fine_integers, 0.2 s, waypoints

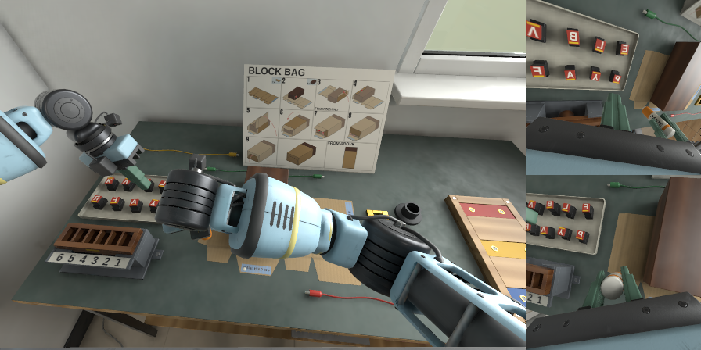R 444 133 113, 40 16 -90, 29 -96 -4, 27. L 531 282 129, -5 -34 -94, -10 -93 34, 0. Base. Head 0 49. Camera 176 0 563, 66 0 -75, 0 -100 0
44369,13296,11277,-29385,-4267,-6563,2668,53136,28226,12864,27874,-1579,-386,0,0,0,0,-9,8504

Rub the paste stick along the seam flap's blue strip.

49255,15274,10967,-29183,-2908,-6661,46,53335,28526,13164,27880,-1527,-388,0,-1,1,0,-14,8502
